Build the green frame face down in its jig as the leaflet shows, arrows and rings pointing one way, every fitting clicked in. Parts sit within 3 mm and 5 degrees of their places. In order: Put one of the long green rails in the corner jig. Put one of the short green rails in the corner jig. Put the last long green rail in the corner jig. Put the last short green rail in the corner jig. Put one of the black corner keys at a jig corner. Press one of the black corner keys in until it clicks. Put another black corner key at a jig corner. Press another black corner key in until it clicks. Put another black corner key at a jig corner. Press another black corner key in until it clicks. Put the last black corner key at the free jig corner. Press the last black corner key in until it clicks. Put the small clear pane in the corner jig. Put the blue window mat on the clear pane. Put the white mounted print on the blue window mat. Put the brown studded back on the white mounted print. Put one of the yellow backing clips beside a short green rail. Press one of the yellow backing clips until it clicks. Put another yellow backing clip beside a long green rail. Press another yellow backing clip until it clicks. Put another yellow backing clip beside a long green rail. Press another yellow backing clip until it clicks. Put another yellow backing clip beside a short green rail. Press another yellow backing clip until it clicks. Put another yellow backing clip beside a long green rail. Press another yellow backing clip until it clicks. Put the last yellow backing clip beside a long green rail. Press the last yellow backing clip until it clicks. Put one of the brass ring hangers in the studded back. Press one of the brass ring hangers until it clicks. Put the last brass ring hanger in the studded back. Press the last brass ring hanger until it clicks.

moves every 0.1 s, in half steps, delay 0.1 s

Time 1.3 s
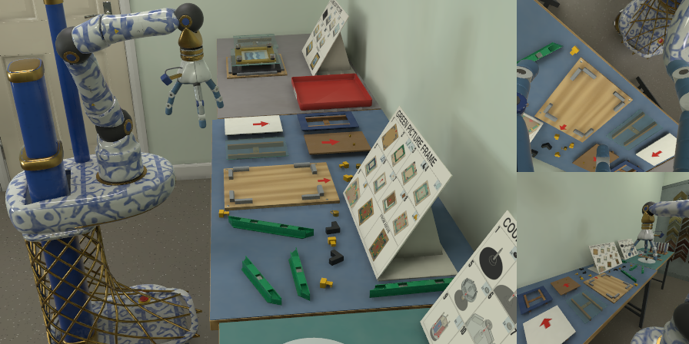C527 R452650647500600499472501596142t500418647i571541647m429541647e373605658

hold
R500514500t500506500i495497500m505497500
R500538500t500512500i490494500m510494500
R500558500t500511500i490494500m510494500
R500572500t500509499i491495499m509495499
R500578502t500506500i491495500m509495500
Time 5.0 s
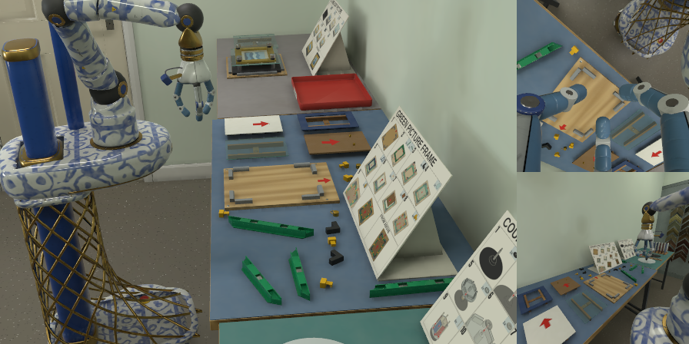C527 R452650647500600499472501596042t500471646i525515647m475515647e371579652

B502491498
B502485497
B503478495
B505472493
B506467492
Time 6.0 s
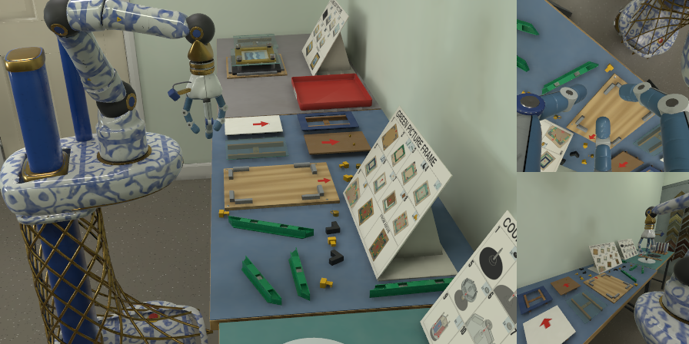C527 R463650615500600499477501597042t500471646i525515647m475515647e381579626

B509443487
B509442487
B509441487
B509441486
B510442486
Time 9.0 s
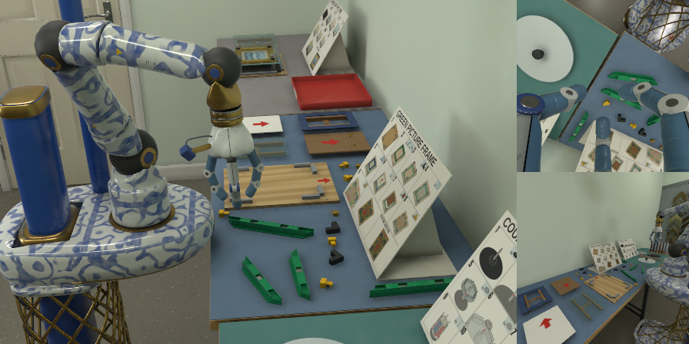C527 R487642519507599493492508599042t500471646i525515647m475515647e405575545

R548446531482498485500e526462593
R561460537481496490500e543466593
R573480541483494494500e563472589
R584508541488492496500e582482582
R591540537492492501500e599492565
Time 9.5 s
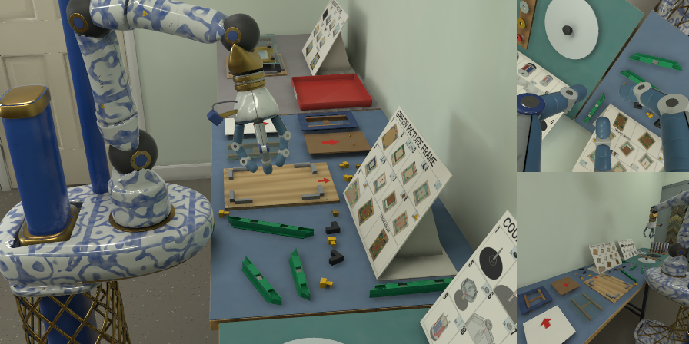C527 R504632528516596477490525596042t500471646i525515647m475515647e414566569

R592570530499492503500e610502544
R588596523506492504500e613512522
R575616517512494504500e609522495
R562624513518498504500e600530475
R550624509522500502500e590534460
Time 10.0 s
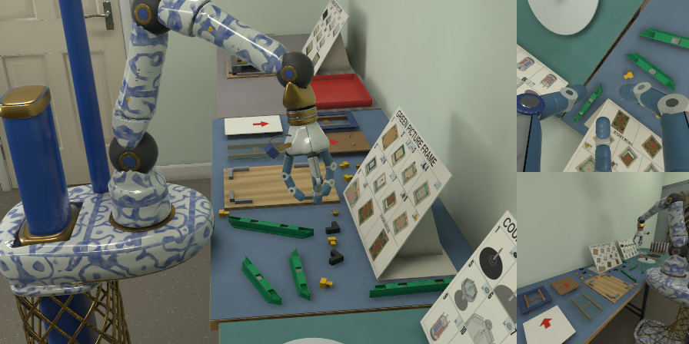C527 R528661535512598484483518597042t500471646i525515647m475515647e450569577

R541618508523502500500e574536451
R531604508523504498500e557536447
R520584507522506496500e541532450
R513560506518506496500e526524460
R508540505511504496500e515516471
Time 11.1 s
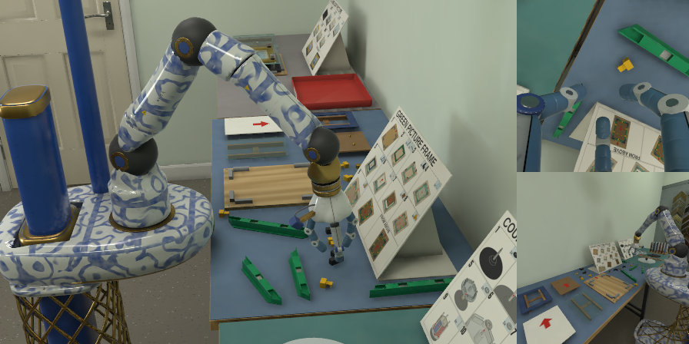C527 R536690539513599507488494599042t500471646i525515647m475515647e467580562

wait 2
R518510496
R538520494
R555530494
R563536496
R569540496
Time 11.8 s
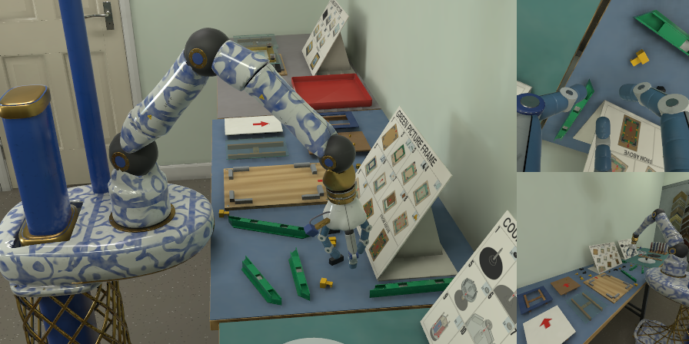C527 R545694537513599507488494599042t500471646i525515647m475515647e473585560

R572542499
R574542504
R571542508
R565538508
R557534511
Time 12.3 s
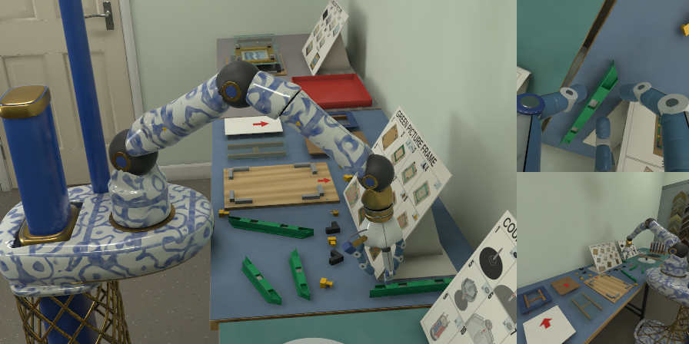C527 R564706538512599508488494599042t500471646i525515647m475515647e488601558

R545526511
R531518508
R515508505
hold
R500500500
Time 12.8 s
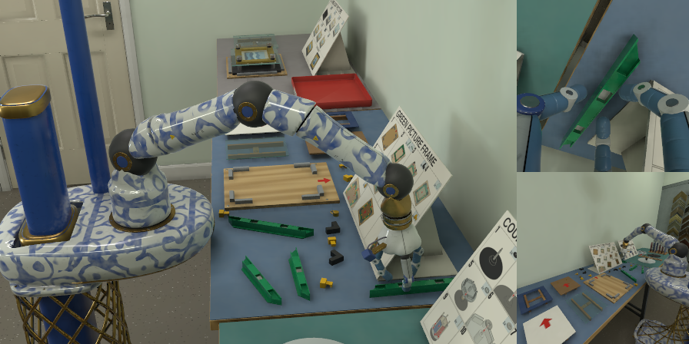C527 R573711540513599507488494599042t500471646i525515647m475515647e495612559

hold
hold
hold
R501504508
R499512515
R500520513
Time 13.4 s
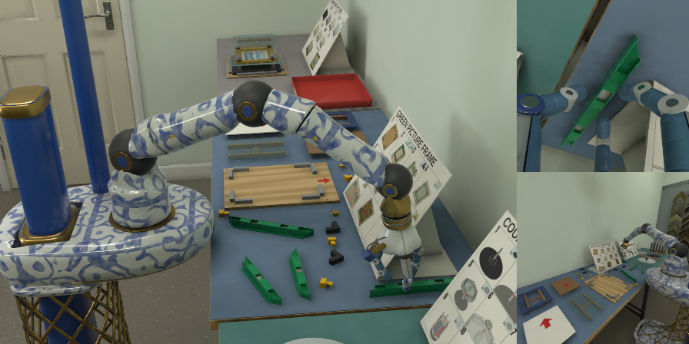C527 R573712541513599507488494599042t500471646i525515647m475515647e495612559

R500524504
R500524500
R500518500
R500510500
hold
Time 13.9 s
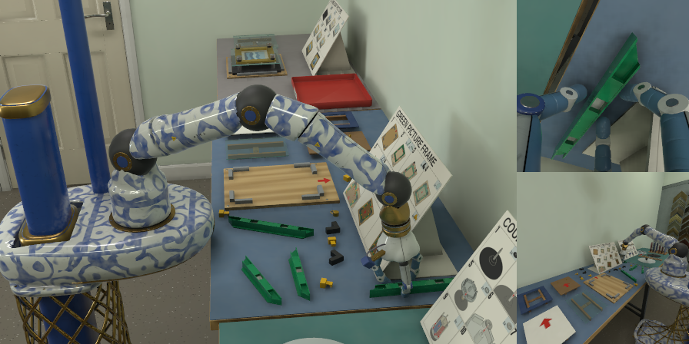C527 R573717542513599507488494599042t500471646i525515647m475515647e496615559

R500500500498500501500
hold
hold
Rt500502500i498498500m502498500
Rt500508500i493496500m507496500
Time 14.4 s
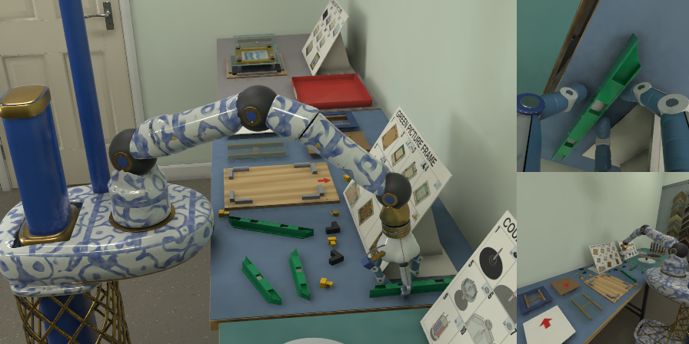C527 R573718542513599506488495599041t500472646i525514647m475514647e497615560

Rt500507500i494497500m506497500
Rt500507498i490494496m510495496
Rt500515493i480488489m520488489
Rt500524487i471482480m528483480
R500496500t500524487
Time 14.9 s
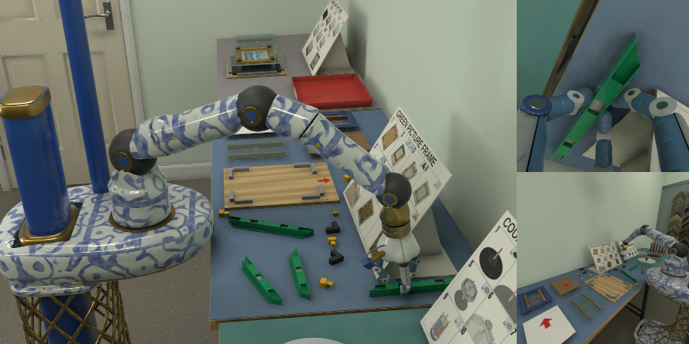C527 R573718542513599506488495599015t500480645i510509642m490508642e497615560

R497478499t500526486i486485489m515485489
R492458495t500525487i483485487m517486487
R474448482m517485486
R453448471i483485485m517485485
R426458468e454432492
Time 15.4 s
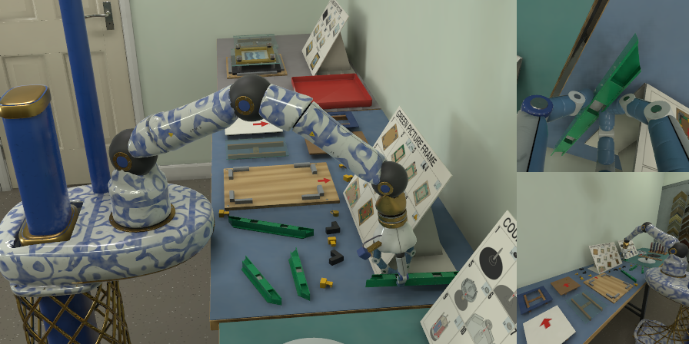C527 R569709539513599506488495599011t500480645i505509641m494508641e493609559

R408472472e446428492
R398484478e441432492
R394490486e440440495
R393494495e441444496
R395496505e441450501
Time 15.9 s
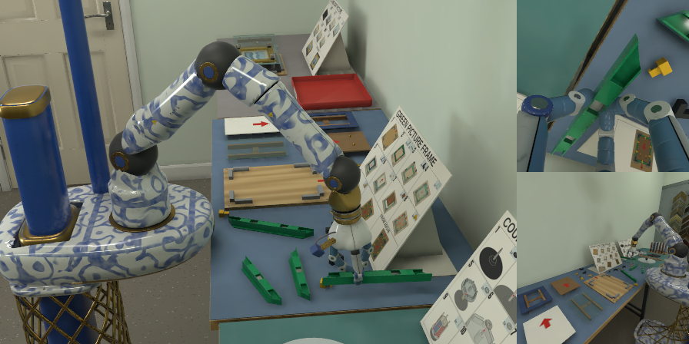C527 R543703534514599506488496599011t500480645i505509641m494508641e478591557

R398498519e444454510
R402498535e447456518
R415498558e453460528
R430500575503500501500e460466536
R446500589
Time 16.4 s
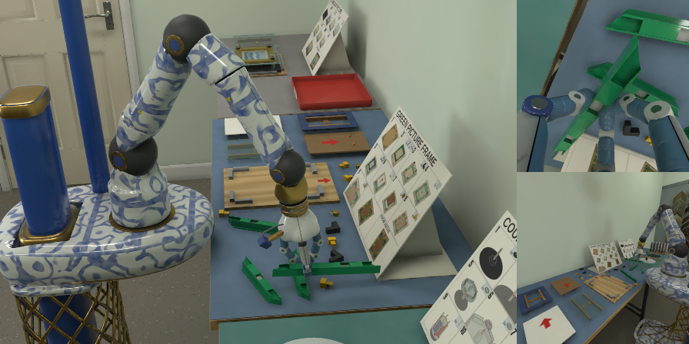C527 R518703543514599506488496599011t500481645i505509641m494508641e463578561

R457498597501500502500
R465500601501502502500
R470500603
R474500602
R474500602
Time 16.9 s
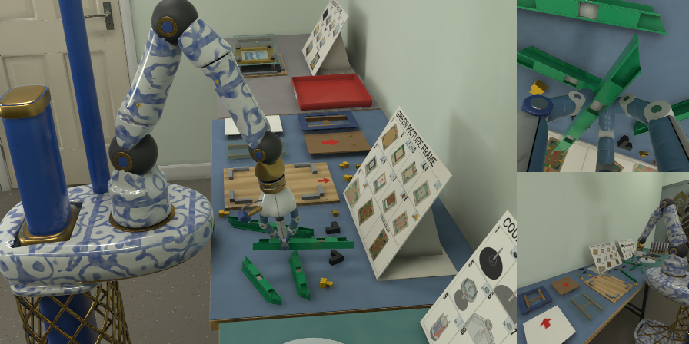C527 R507703570513599506490496599011t500481645i505509641m494509641e456572573

R475500603
R475500603
R475500603503502501500
R475500603
R477500603
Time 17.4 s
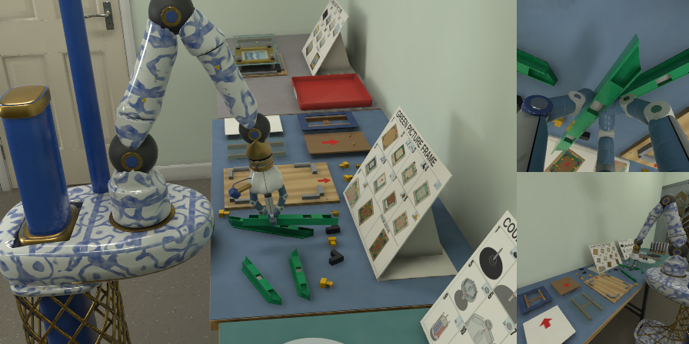C527 R499703601513599506491496599011t500481645i505509641m494509641e451570589

R477500605
R479500604
R478502602e489508555
R479504604502502499500
R482504601
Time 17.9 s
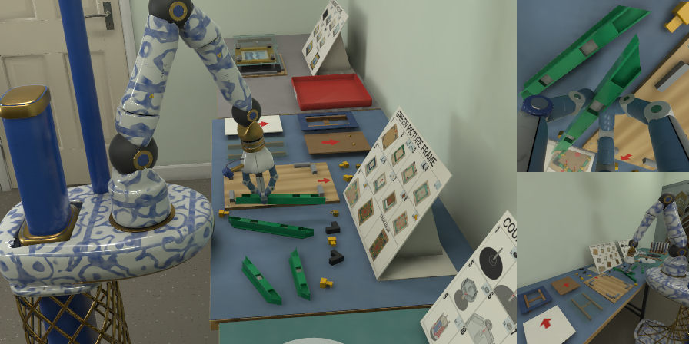C527 R494703626513599505491496600011t500481645i505509641m494509641e449571600

R488506588
R489508574
R494510558
R496512540
R497508520
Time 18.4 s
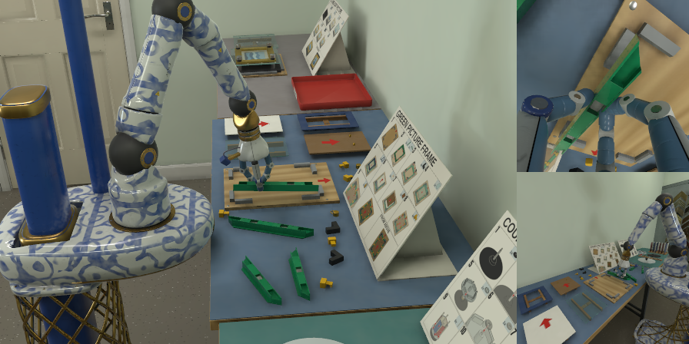C527 R491706647513599505492496600011t500481645i505509641m494509641e448575614

hold
hold
hold
R500502500497498497500
R500504500493498492500
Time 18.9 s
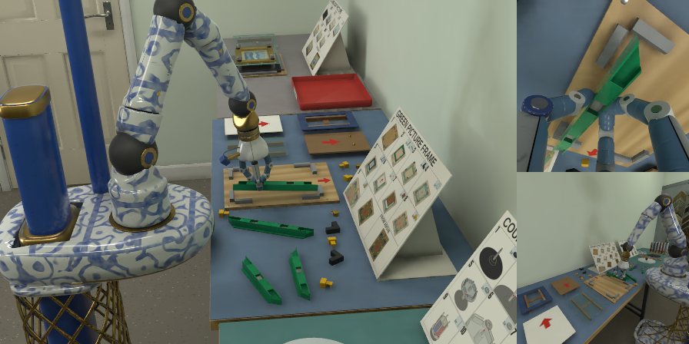C527 R491707648513599505491496600011t500481645i505509641m494509641e449576615

R501506502489498489500
R501506502489498489500
R501510502
R500514500
R500514500
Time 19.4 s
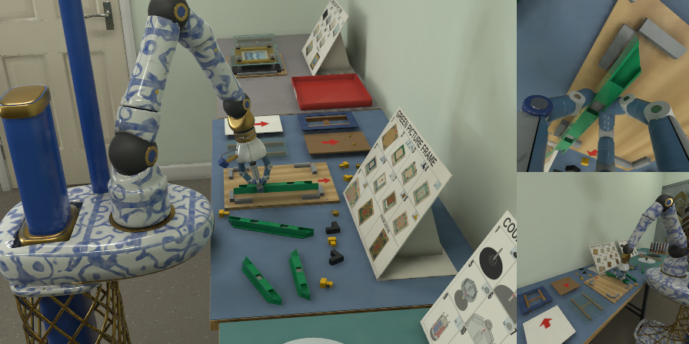C527 R491709648520598499490503599011t500481645i505509641m494509641e444578622

R501514502
R499514503499500498500
R499512503
R499512503
R501512502
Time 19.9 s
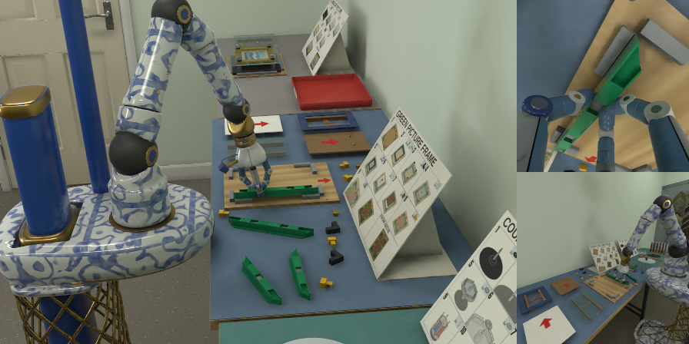C527 R491713649521598498490504599011t500481645i505509641m494509641e445580626

R500508500
R499506498
R499506498
hold
hold
R499506498t500512494i491492493m509492493
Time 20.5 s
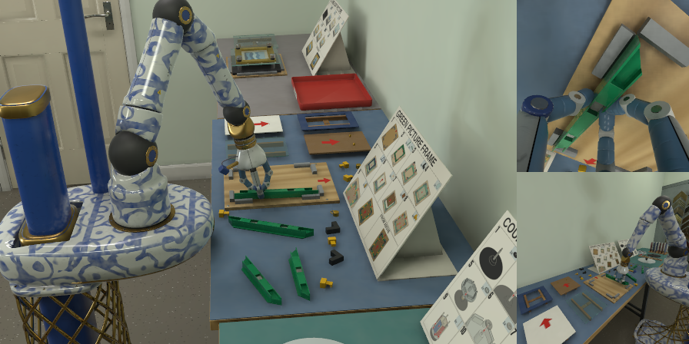C527 R491714649521598498490504599011t500481645i505509641m494509641e446581627

Rt500499500i499500500m501500500
Ri501500500m499500500
Rt500499500i501501500m499501500
Rt500499500i501500500m499501500
Rt500498500i502501500m498501500
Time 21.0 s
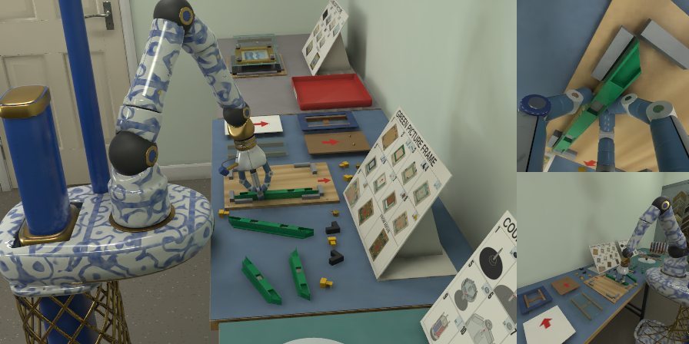C527 R491715649521598498490504599017t500478646i507511642m492511642e446582627

Rt500491500i513504502m489504502
Ri519506504m485505504
Rt500495501i517504504m486503504
Ri510502503m491502502
R500492500i509502503
R500474500i510502503
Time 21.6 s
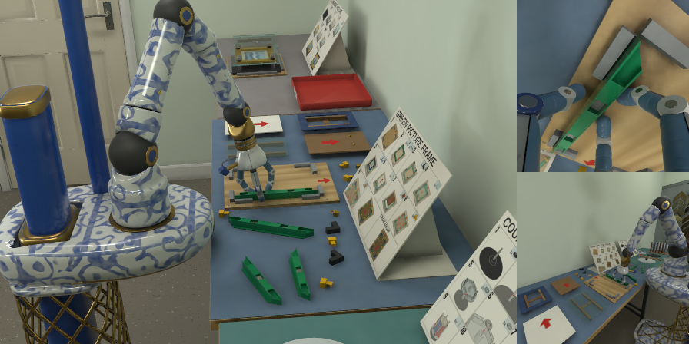C527 R491715649521598499490504599039t500470647i520514644m477514646e446581627

R495454504500500506500i507502502m499500500
R488442509500502513500i500500501
R480456516501502519500i498499500
R469486525502502523500
R470512524501502521500e518510508
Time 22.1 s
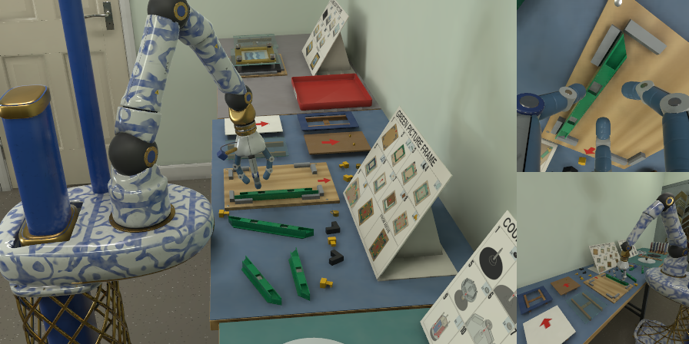C527 R489704651513599499490502600045t500470647i528515647m475515646e445576618

R482524515502502516500i499500500
R494522507502502510500
R498512501
R500504500501500502500
R500500500
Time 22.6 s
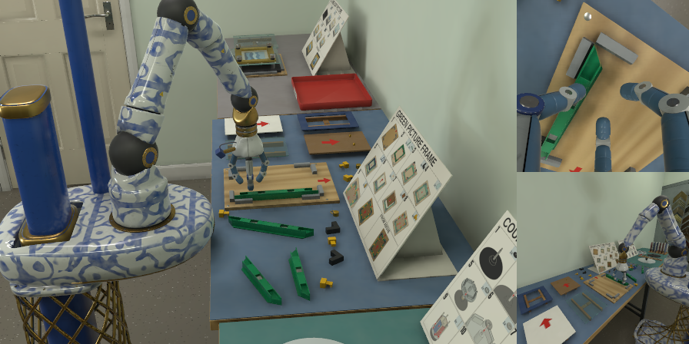C527 R484708655501600500492500600044t500470647i526515647m475515646e450579621

hold
R500502500
R499506498
R500508500
R500510500
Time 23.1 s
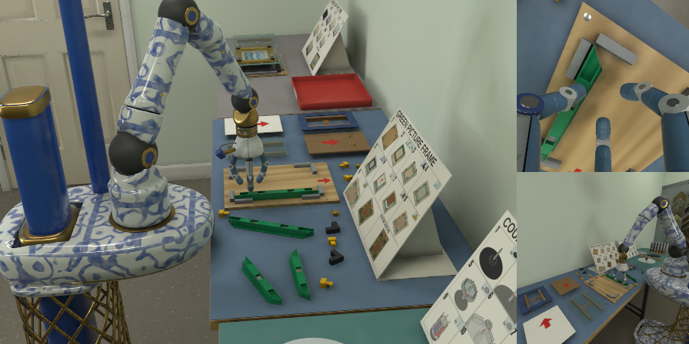C527 R484709654500600500492500600044t500470647i526515647m475515646e451580621

R498510501
R500510500
R500510500
R500514500
hold
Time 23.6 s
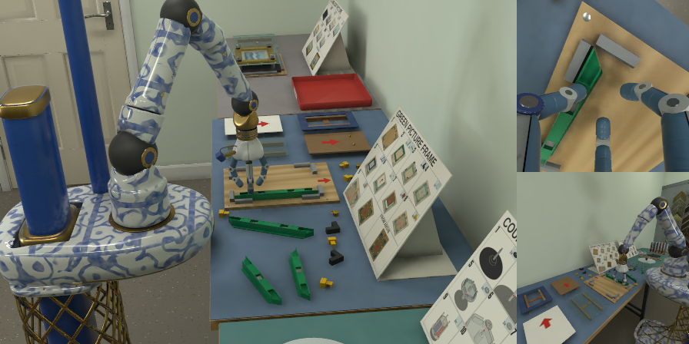C527 R484711654500600500492500600043t500471646i526515647m475515646e451580622

R499514503
Rt500498502
hold
Rt500498502
R500500500t500499501i497498499m501499500
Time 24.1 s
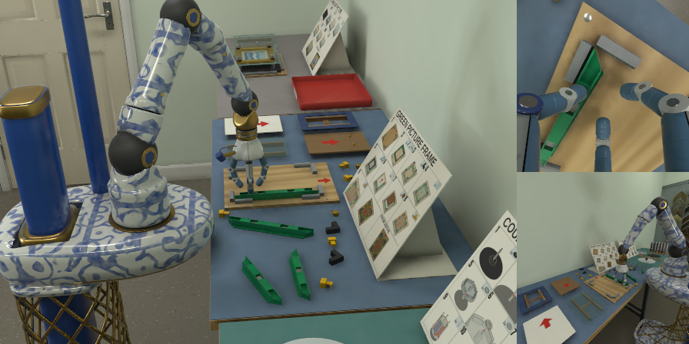C527 R484711654500600498492502600043t500471646i526515647m475515646e451581623

R500478500t500504499i490495497m507495498
R506464481504510500500t500501500i499500499m500500501
R515462449503524501500i502501501
R526476422501536502500t500498501
R533492406500542500500i502501501
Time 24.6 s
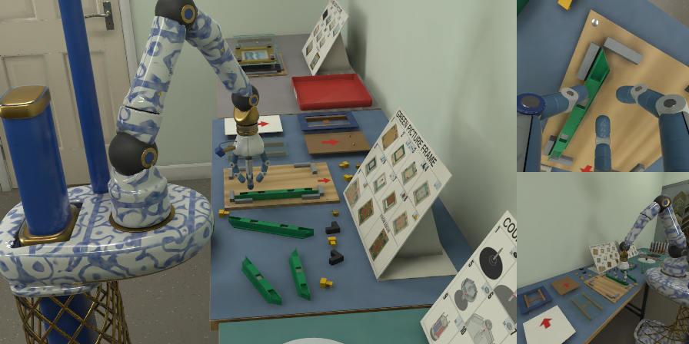C527 R485705650500600500500500600039t500472646i523513646m476514646e449577617

R535500399500544500500m499500500
R536500397498544501500
R537500394498546501500
R535500395500546500500
R535500395500544500500
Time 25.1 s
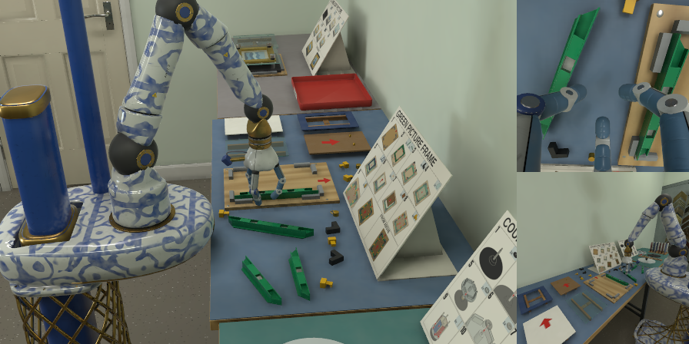C527 R495704622500600500541500591042t500471647i525514647m475514647e452573605

R536500397498544501500e519502478
R536500397498544501500e523504481
R536500397498544501500
R535500395498544501500
R536500397497546499500
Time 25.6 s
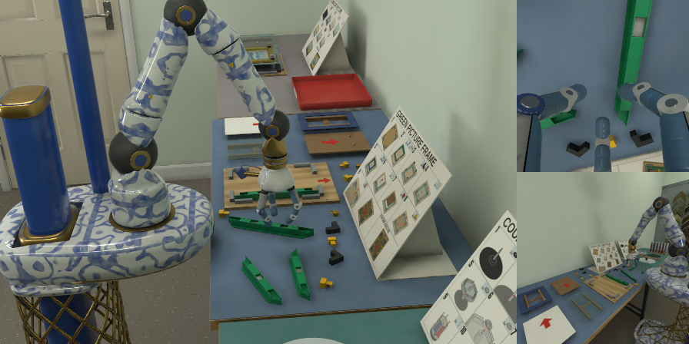C527 R505704594499600501575500567042t500471647i525514647m475514647e459574597

R534500397499544498500
R534502397500544500500
R533508405498542501500
R528518421497536499500
R519526444499530498500
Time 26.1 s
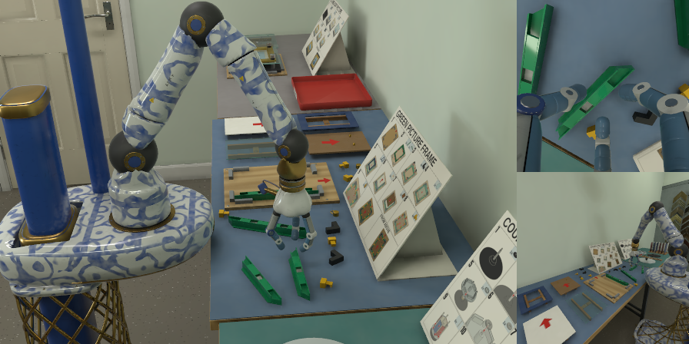C527 R514705566499600501595501530042t500471647i525514647m475514647e468578589

R511532466500522500500
R505528485500514500500
hold
R500502500
hold
